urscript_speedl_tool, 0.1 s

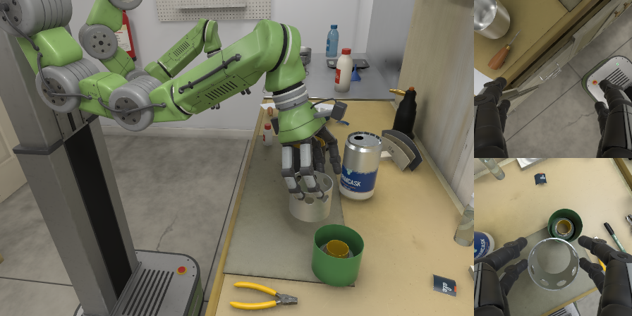R 138 356 517, 33 92 -22, -57 0 -82, 71, tips 18 -44 147, 18 44 147, -18 46 147, -18 -46 147. L -44 443 1209, 28 94 -17, -78 12 -62, 126, tips 18 74 147, 18 -74 147, -18 -74 147, -18 74 147. Base. Camera 531, -2 50 86, 100 4 0

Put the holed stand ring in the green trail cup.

speedl(in_tool([0.054, 0.013, 0.013, 0.00, 0.00, 0.00]), a=5) # right
rq_move(109) # right
set_thumb([0.000, 0.000, 0.000]) # right
set_index([0.000, 0.000, 0.000]) # right
set_middle([0.000, -0.010, 0.000]) # right
set_ring([0.000, 0.000, 0.000]) # right
speedl(in_tool([0.000, 0.000, 0.000, 0.00, 0.00, 0.00]), a=5) # left
rq_move(0) # left
set_thumb([0.000, 0.000, 0.000]) # left
set_index([0.000, 0.000, 0.000]) # left
set_middle([0.000, 0.000, 0.000]) # left
set_ring([0.000, 0.000, 0.000]) # left
set_base([0.000, 0.000, 0.00])
